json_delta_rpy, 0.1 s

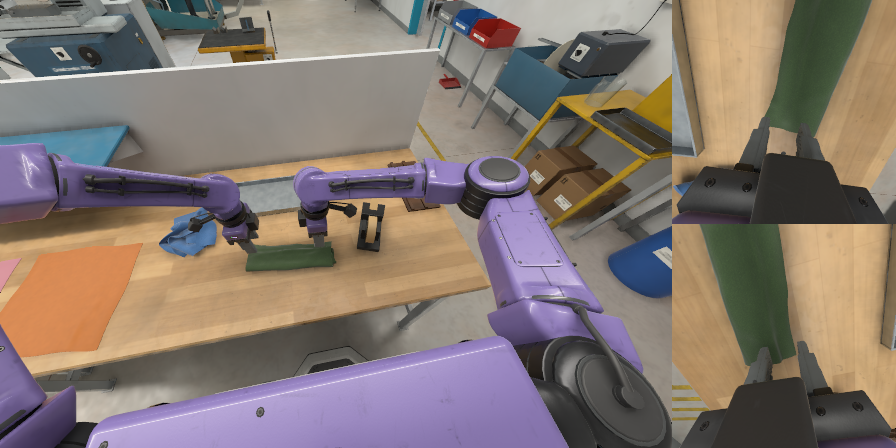R 472 -23 61, 0 0 -100, 100 -6 0, 36. L 483 169 66, 0 -4 -100, -100 5 0, 37. Base. Head -10 55. Camera 121 -14 623, 56 -10 -82, -17 -98 0

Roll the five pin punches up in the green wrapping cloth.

{}
